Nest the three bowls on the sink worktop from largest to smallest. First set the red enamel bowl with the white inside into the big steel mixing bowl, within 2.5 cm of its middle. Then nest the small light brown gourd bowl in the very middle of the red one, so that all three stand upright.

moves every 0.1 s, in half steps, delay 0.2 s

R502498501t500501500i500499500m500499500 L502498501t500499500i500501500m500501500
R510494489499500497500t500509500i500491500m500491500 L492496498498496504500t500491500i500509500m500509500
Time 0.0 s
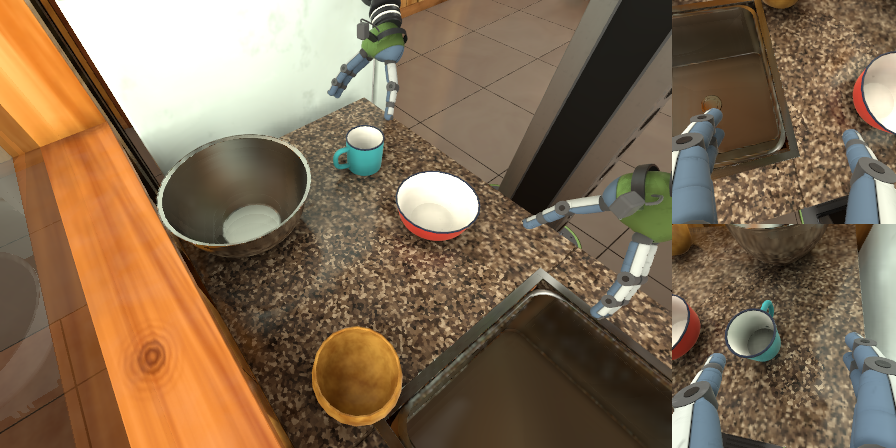C553 R508606414460577450425504566126t500425646i512574647m488574647e599548476 L576607314454588485469499595126t500575645i512426647m488426647e657547375

R522488471497502492500t500512500i500488500m500488500 L477492493496488507500t500488500i500512500m500512500
R539482446494506486500t500511500i500489500m500489500 L458490485493478514500t500489500i500511500m500511500
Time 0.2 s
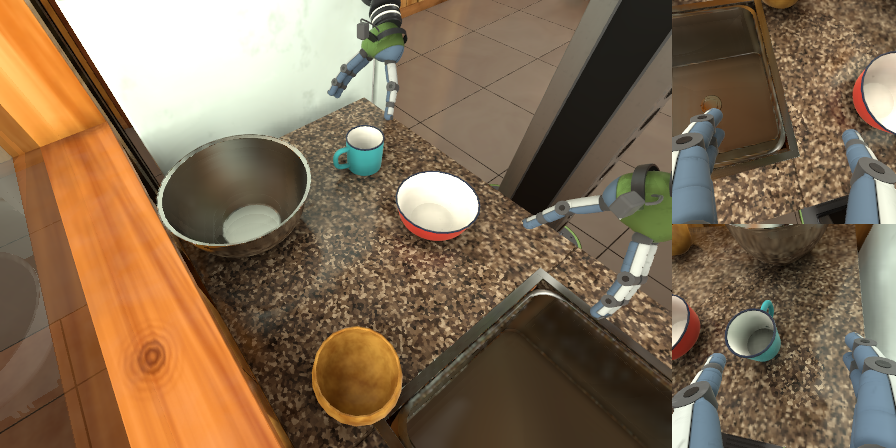C553 R508606414461577450425504566126t500426646i512573647m488573647e599548476 L576607314454588485468499595126t500574646i512427647m488427647e657547375

R552478426492508480500t500510499i500490499m500490499 L445486480490470520500t500489500i500511500m500511500
R563476409491508475500t500511500i500489500m500489500 L439486479488466523500t500489500i500511500m500511500
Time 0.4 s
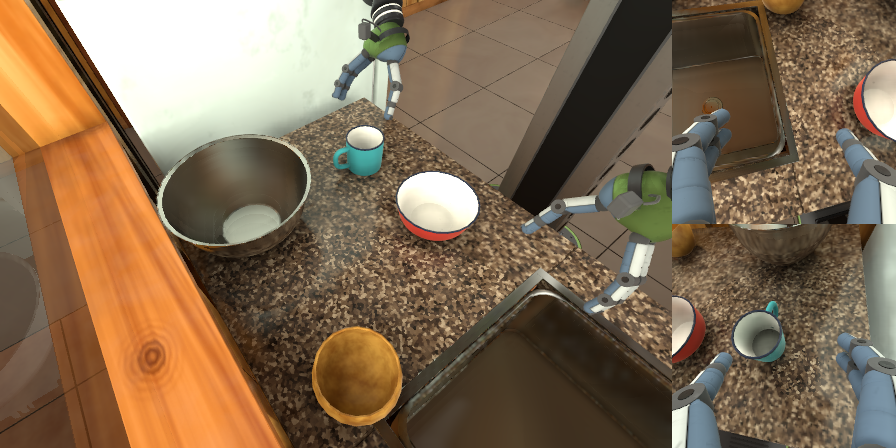C553 R510605411462578450426507567112t500435646i512564647m488564647e599548476 L574606313453586483465500594113t500566646i512436647m488436647e657547375

R568476400488510471500t500511500i500489500m500489500 L440484480486466522500t500489500i500511500m500511500
R569482396489510469500t500512500i500488500m500488500 L447486481488470519500t500489500i500511500m500511500
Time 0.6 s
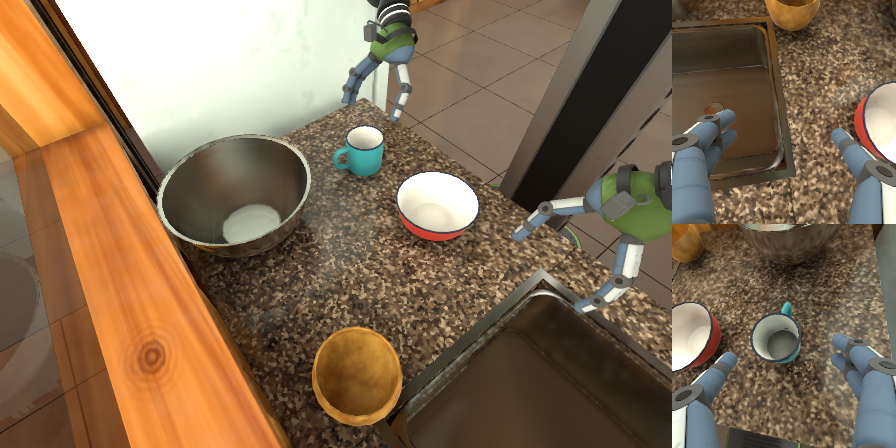C553 R514604405465579449428512568101t500440646i512558647m488558647e600548476 L569605311450583476457500590102t500560646i512441647m488441647e657547376

R568490395489510469500t500511500i500489500m500489500 L456488484492476516500t500489500i500511500m500511500
R561500399488510471500t500511500i500489500m500489500 L467492490494484512500t500489500i500511500m500511500
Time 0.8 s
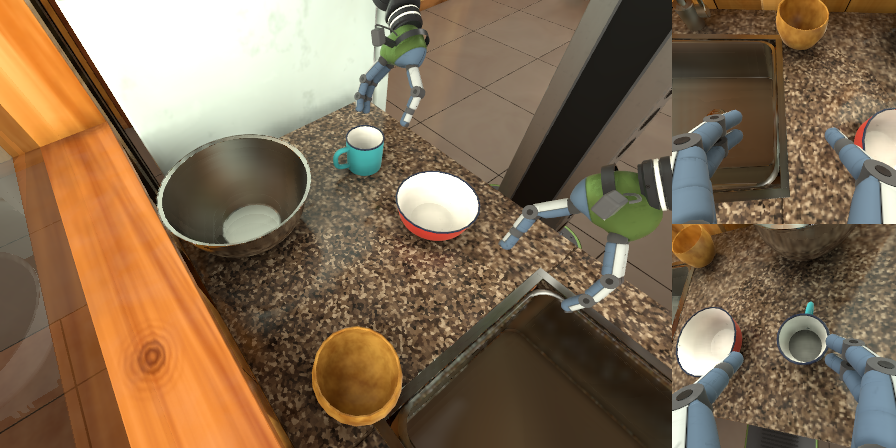C553 R520602396471580448431520570088t500447646i512552647m488552647e601548476 L564604309448579468448501586088t500553646i512448647m488448647e658547377

R552514408489508474500t500511500i500488500m500488500 L477492493t500489500i500512500m500512500
R539524428490506479500t500512500i500488500m500488500 Lt500489500i500512500m500512500
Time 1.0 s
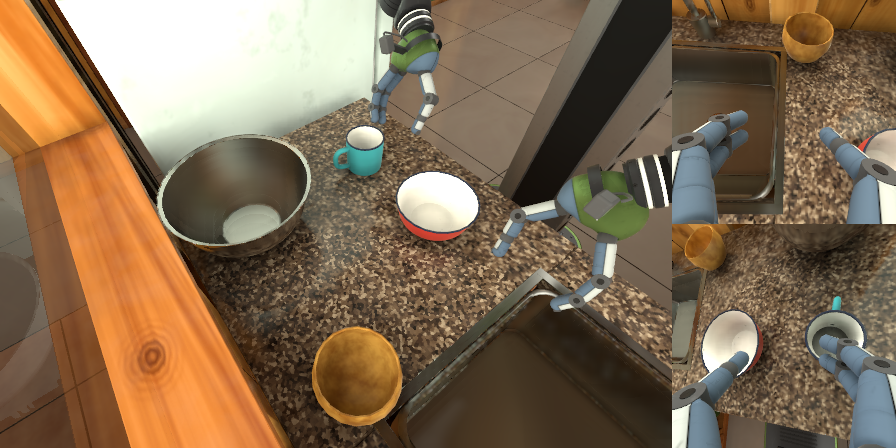C553 R526601388476581447436528571074t500454646i512545647m488545647e600548476 L560603308447576463443500582075t500547646i512454647m488454647e657547378

R525530448493504487500t500512500i500488500m500488500 L494496499499498502500t500488500i500512500m500512500
R514526469t500512500i500488500m500488500 Lt500488500i500512500m500512500
